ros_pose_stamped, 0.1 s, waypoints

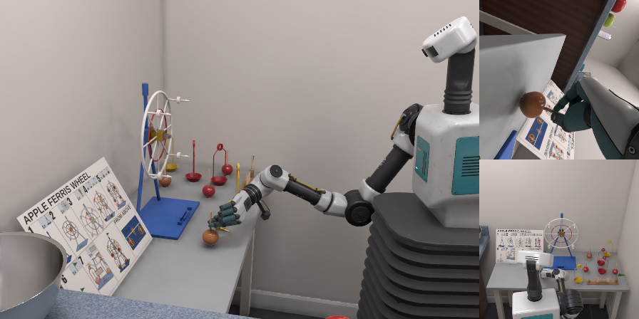R 656 -107 80, 93 15 -34, -16 99 1, 0, tips 15 38 125, 16 55 126, 7 44 67, -10 41 59, -22 41 54. Base. Camera 604 1148 738, -2 -94 -34, -100 0 4
pose: {position: {x: 0.6565, y: -0.1069, z: 0.0802}, orientation: {x: -0.063, y: 0.816, z: 0.050, w: 0.573}}
gripper: {position: 0.0000}
thumb: {thumb_x: 0.0152, thumb_y: 0.0383, thumb_z: 0.1245}
index: {index_x: 0.0161, index_y: 0.0548, index_z: 0.1262}
middle: {middle_x: 0.0067, middle_y: 0.0443, middle_z: 0.0668}
ring: {ring_x: -0.0099, ring_y: 0.0407, ring_z: 0.0593}
little: {little_x: -0.0217, little_y: 0.0405, little_z: 0.0536}
base: {forward: 0.0000, left: 0.0000, turn_left: 0.000}

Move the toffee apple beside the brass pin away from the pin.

pose: {position: {x: 0.6584, y: -0.1102, z: 0.0749}, orientation: {x: -0.057, y: 0.816, z: 0.059, w: 0.572}}
thumb: {thumb_x: 0.0160, thumb_y: 0.0459, thumb_z: 0.1220}
index: {index_x: 0.0180, index_y: 0.0468, index_z: 0.1232}
middle: {middle_x: 0.0067, middle_y: 0.0443, middle_z: 0.0667}
ring: {ring_x: -0.0099, ring_y: 0.0408, ring_z: 0.0592}
little: {little_x: -0.0213, little_y: 0.0406, little_z: 0.0535}
